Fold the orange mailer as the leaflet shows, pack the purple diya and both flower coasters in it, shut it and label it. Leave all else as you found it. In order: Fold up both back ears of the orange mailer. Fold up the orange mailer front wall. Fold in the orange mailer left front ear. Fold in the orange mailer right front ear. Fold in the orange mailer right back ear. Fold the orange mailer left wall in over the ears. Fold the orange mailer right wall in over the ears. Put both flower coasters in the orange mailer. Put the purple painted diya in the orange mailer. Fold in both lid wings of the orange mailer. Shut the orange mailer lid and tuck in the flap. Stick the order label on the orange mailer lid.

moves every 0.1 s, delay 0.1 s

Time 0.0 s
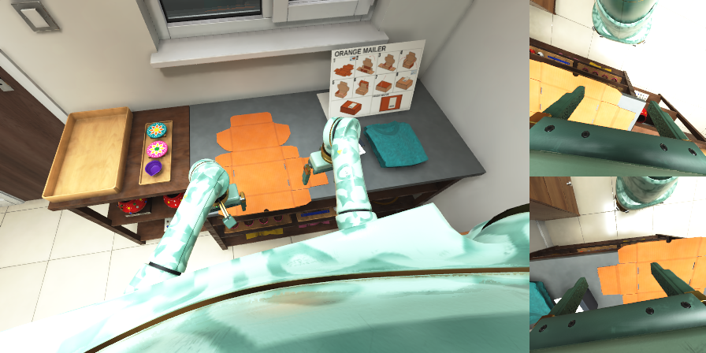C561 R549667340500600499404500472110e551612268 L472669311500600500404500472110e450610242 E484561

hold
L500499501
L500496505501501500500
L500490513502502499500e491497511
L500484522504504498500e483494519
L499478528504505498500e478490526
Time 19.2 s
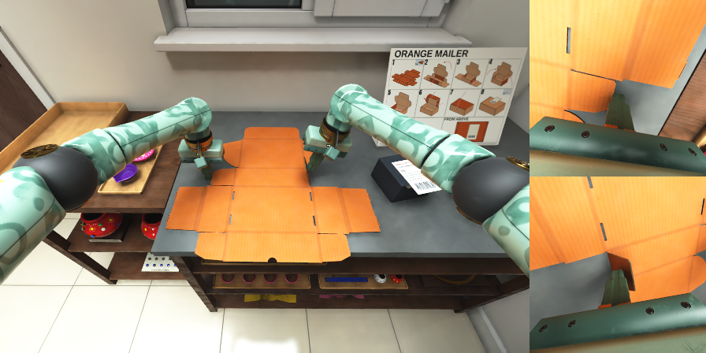C548 R534622367480598507402480500000e581563300 L460633367499600500400499500000e430563303 E502548

R480519500509501489500
R488522499506500494500
R494519499
R498511500 L504501499
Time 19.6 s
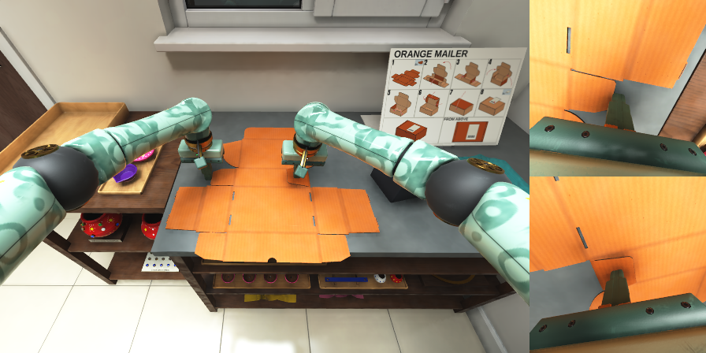C548 R526630368495598518400495500000e572565300 L460633367499600500400499500000e431563303 E502548

L506501499
L507498500
L507493500500501498500
L509485500500501492500
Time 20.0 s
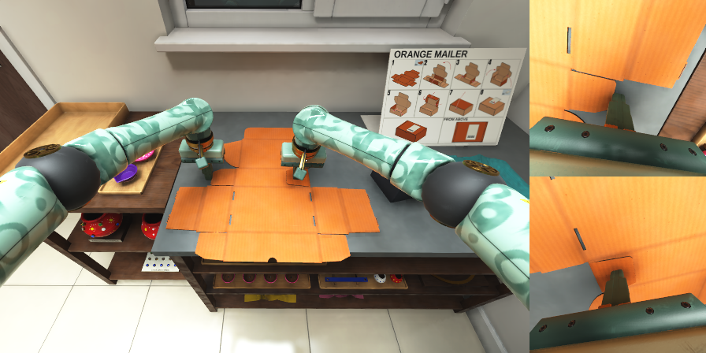C548 R526631368495598518400495500000e571566300 L460633367498600500400498500000e431563303 E502548

L512480500500500486500
L517479500499500481500
L521481499499500477500
R498506499 L524490499499500473500
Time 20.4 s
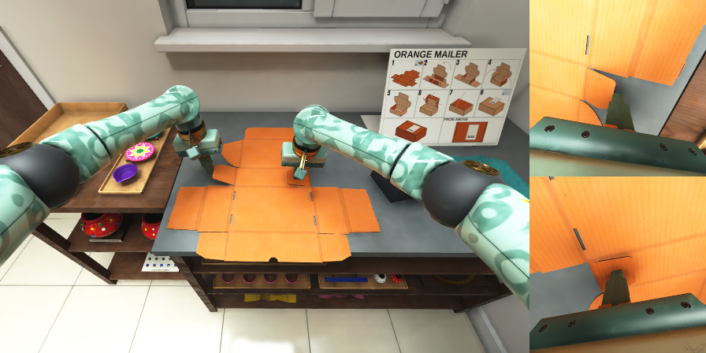C548 R527631368496598518400495500000e571566301 L464624368522598500402522500000e423561302 E502548

L526500499500500475500
L529497500502499493500
L535491500504499512500
L538495500507499522500e531481513
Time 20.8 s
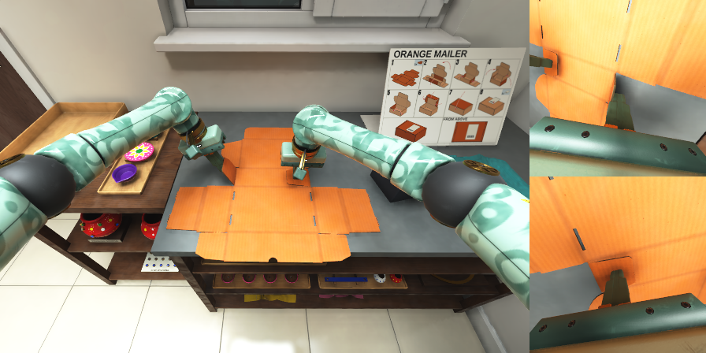C548 R526631368495598518400495500000e572566300 L475622367537593502407537500000e422564301 E502548

L535504500508498523500
L526513500509498517500
L519518500509499511500
L512522499506500506500
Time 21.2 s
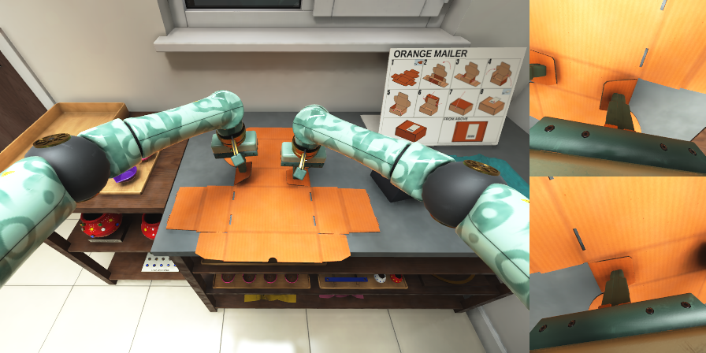C548 R526631368495598518400495500000e571566300 L488626367507599515400507500000e437560305 E502548

L506520500
L502512500
R500503499 L499502500
R503491499 L495490500
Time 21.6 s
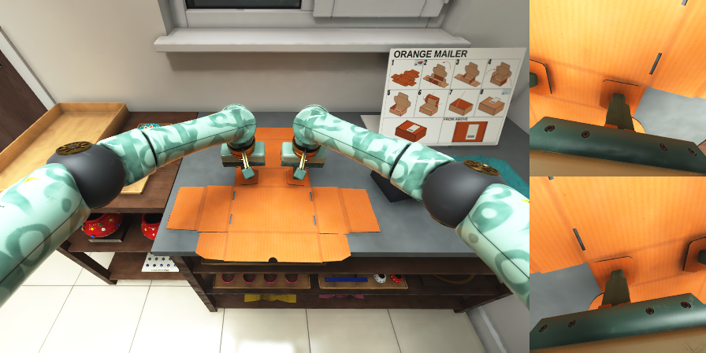C548 R526631368495598518400495500000e571566301 L490631367505598517400505501000e440562305 E502548

R509476499499500500500 L489474501
R517461499498500500500 L483460500499500500500
R519458498496497500512 L480458496496502501500
R506468495494485502500 L486466481491514503500
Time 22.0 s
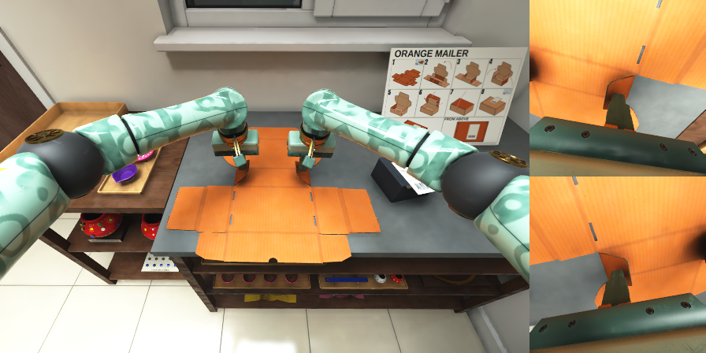C548 R531619367495599516400495500000e576562301 L485619367505599516400505501000e434558305 E502548

R490479491492472504516 L494475464489528506500
R482488489494465504500 L501486453491535506500
R480492491498463505513 L506494449493537505500
R481499494503464506500 L511502448496538503500
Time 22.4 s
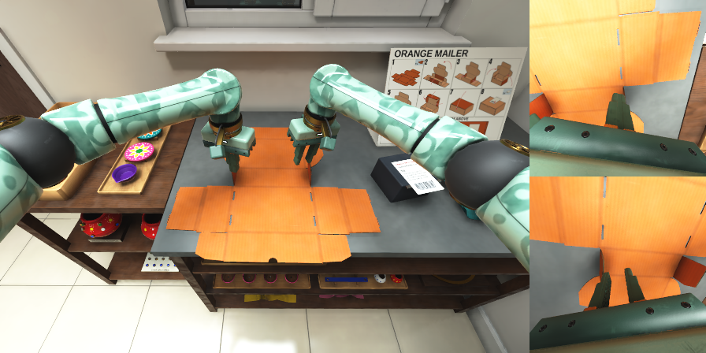C548 R527611364486599504409489461037e576558302 L483610352501600503408500539000e427552305 E502548

R481503497508464507514 L515507447498538501500
R481506499510464508500 L517510445499539500500
R480507499511464508513 L517511444499539500500
R480508499511464508500 L517511445499539500500
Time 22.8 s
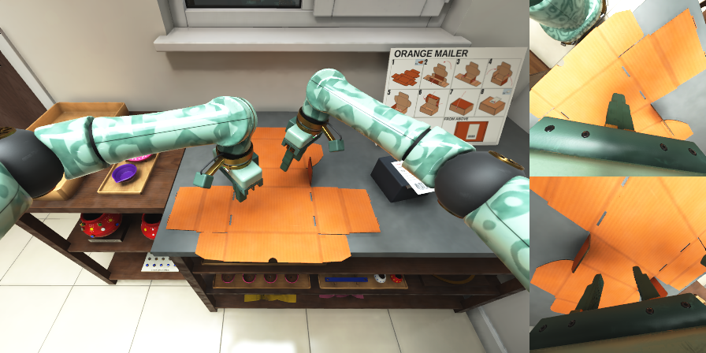C548 R519613363474596504443487419064e574562301 L490613330500600501442499582000e422555303 E502548

R481508498510465508511 L517512446499538500500
R481511498509468508500 L517515448499534500500
R481516499509472507500 L517520451499528500500
R483526499506483504500 L514525460499517500500
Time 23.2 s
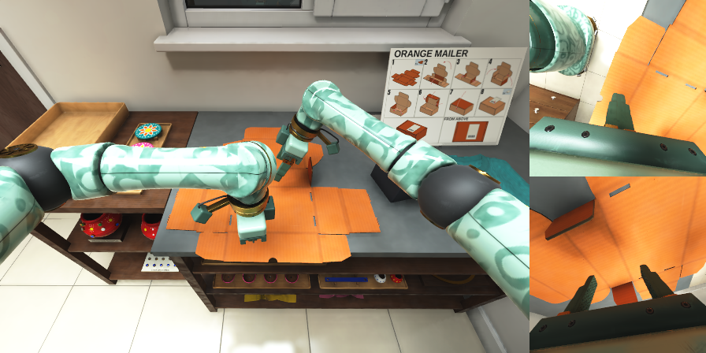C548 R510619362460592500494498400076e568568299 L498621306500600501495499600000e425564302 E502548

R486533499 L511528470
R491529500 L506525484
R497520500 L503519494
R500514500 L500516499
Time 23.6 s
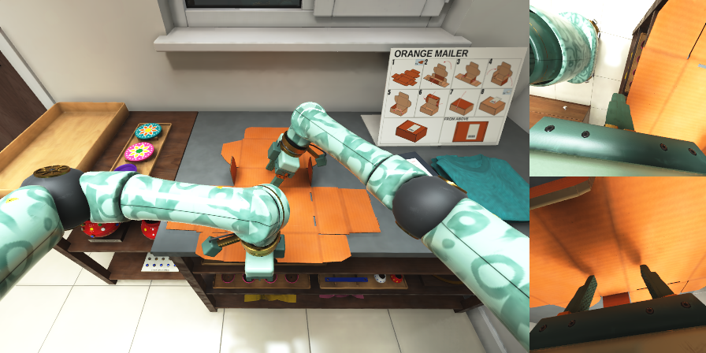C548 R506631362459591500500499400076e561572298 L501631298500600500501500600000e429571299 E502548

R500510500 L500515499
R500506500 L500509500
hold
hold
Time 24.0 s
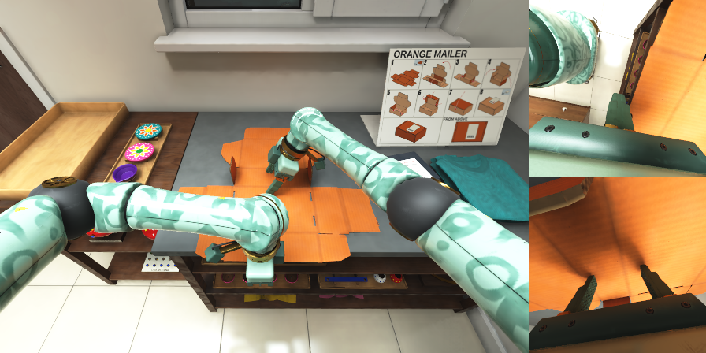C548 R506632363459591500499500400076e560572298 L501635298500600500500500600000e429574299 E502548

L499500501
L499500502501500500500
L501500507503500500500
R500507500 L502498511506500500500
L501491511512500500500
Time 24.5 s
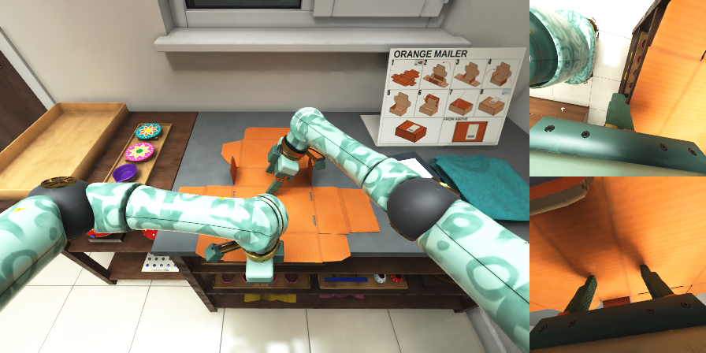C548 R506632362459591500499500400076e560572298 L501635299500600502500498600000e429574299 E502548

L500484508517500499500
L500480510520500497500
L501479515522500496500
L501479524520499494500
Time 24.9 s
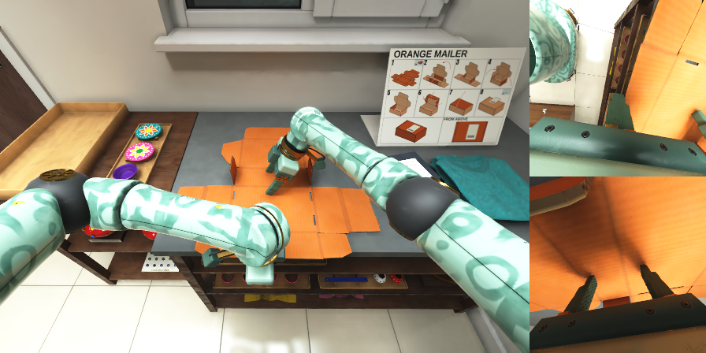C548 R506632363459591500499499400076e559571299 L501630302502597523500477597000e429571300 E502548

L501479533515498491500
L500483541498500489500
L499487546484502488500
L499497545483503489500
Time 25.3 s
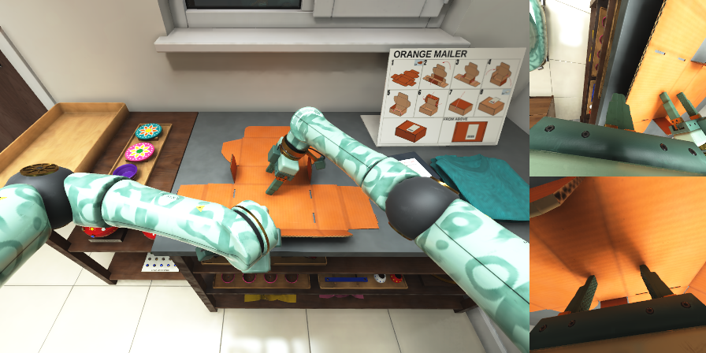C548 R506632363459591500499500400075e559571299 L502622313512592538496462592000e423568300 E502548

L500507539490502492500
L499515529495500496500
L499517519
L499512510
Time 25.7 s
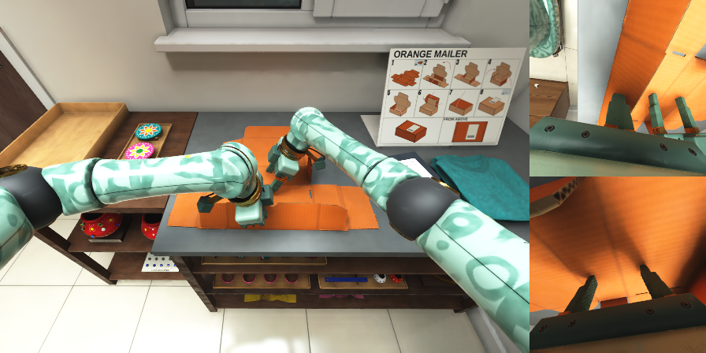C548 R506632363459591500499500400075e559572298 L502623329524595520496480598000e419569298 E502548

L499505502
L499493493
L499481483500500501500
L499477471498501502500
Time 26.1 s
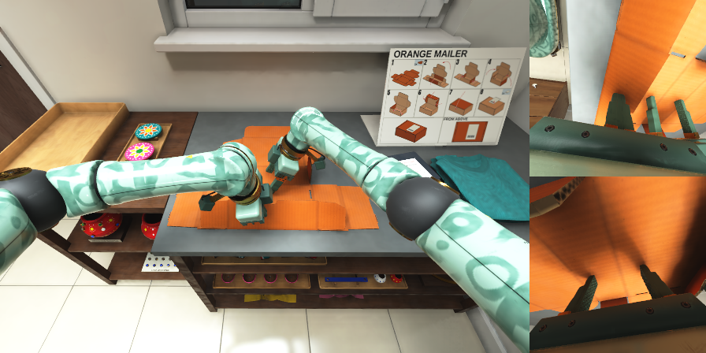C548 R506632363459591500499500400075e559572298 L502623329524595521495480598000e418568298 E502548

L497480462496501504525
L483490461493501507500
L468499466492501508522
L458508475496501506500
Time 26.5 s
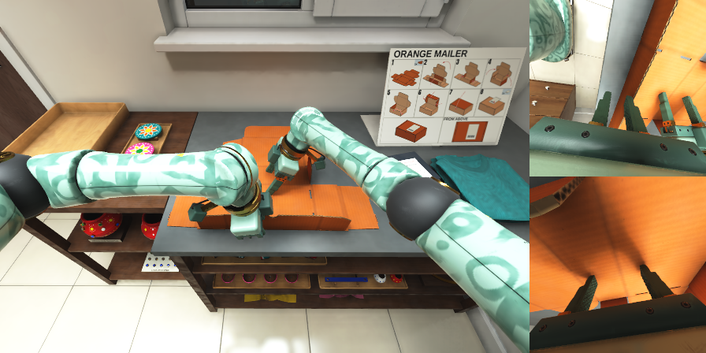C548 R505632363459591500499500400075e559571298 L499616315519597516498484599025e416562299 E502548

L455513484502500503510
L455517489506499501500e457512471
L456517491506499500506
L460516492506499500500
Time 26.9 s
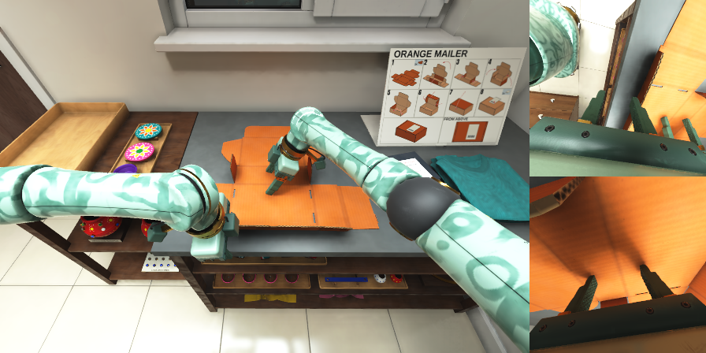C548 R506632363459591500499500400075e560572298 L481621307514597518498483598044e401563291 E502548

L468513494505499500500
L481508497
hold
hold
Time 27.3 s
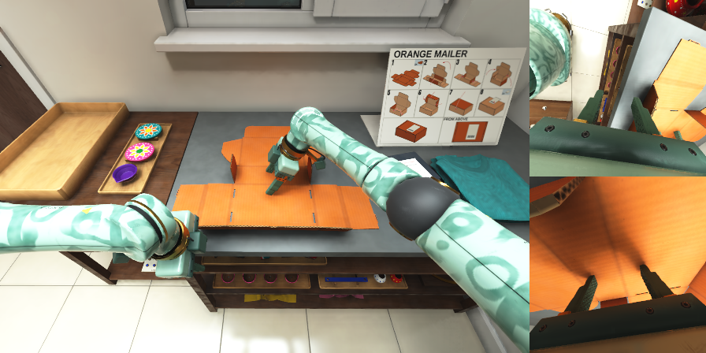C548 R506632363459591500499500400075e560572298 L468626304514596524497476597050e389565279 E502548

hold
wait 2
L500500501
L500501501
hold
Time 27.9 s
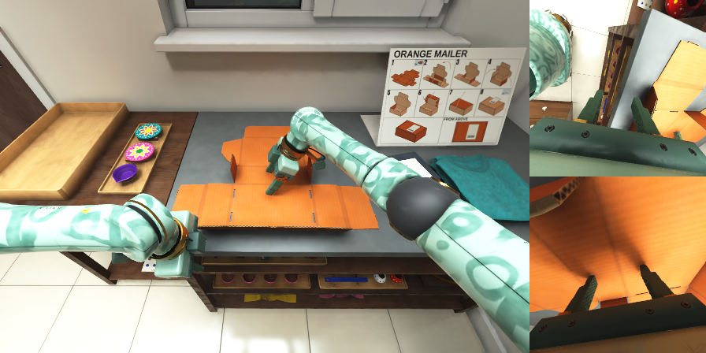C548 R506632363459591500499500400075e559572298 L467626304514596524497476597050e389565279 E502548

hold
hold
L500498517504500500503
L500496532507499500504
L502495535506499500500
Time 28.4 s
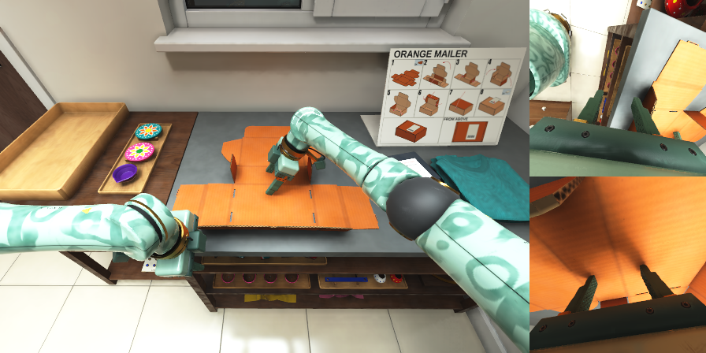C548 R506632363459591500499500400075e559572298 L467626307514596526497474597052e389565280 E502548

L505494529
L511494526
L517494525
L522495518
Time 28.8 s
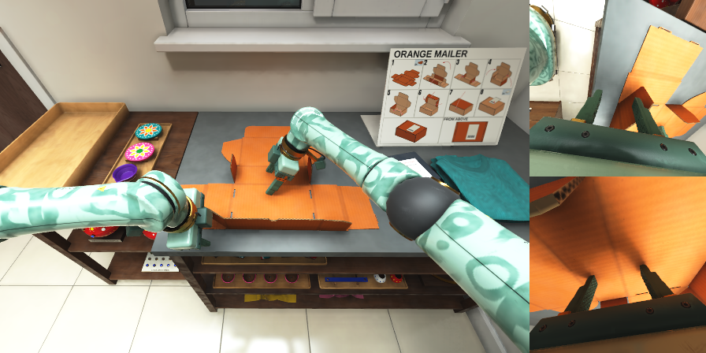C548 R506632363459591500499500400075e560571298 L470624320513594531496469595053e393565284 E502548

L525497510
L528499504
L529500500500500500488
L528501496
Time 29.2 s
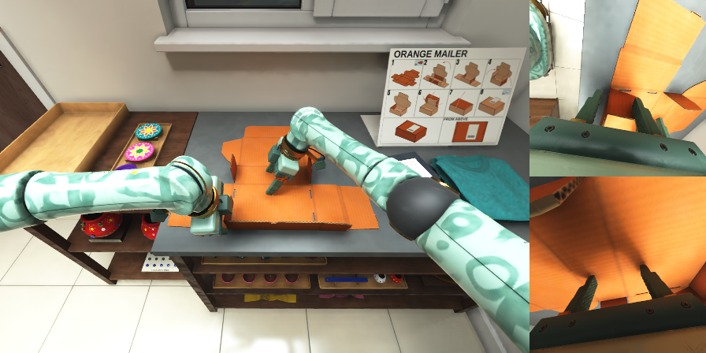C548 R506632363459591500499500400075e560572298 L480622325513594531496469595054e402565291 E502548

L524502493500500500478
L516502493
L509502495500500499484
hold
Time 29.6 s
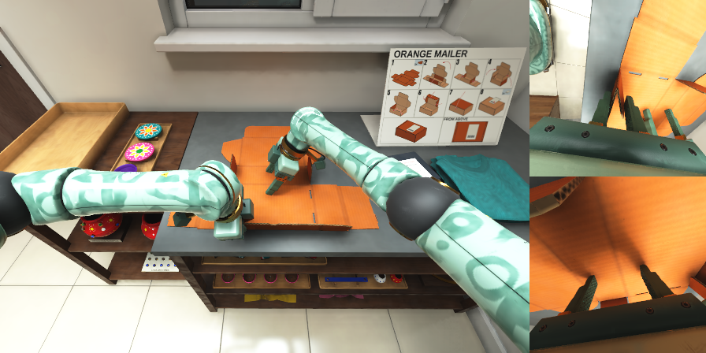C548 R506632363459591500499500400075e559571298 L490623323513594531496469595024e411567295 E502548

L501500500500501500534
hold
hold
hold
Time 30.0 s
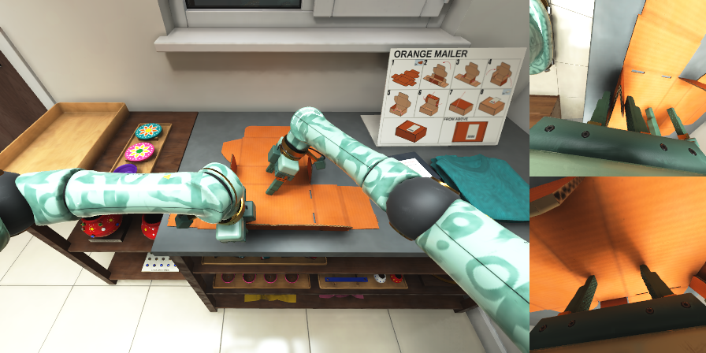C548 R506632363459591500499500400075e559571298 L490623322513594531497469595042e411567295 E502548

L499500502500500500504
L494495510
L488489517500500500504
L481486513
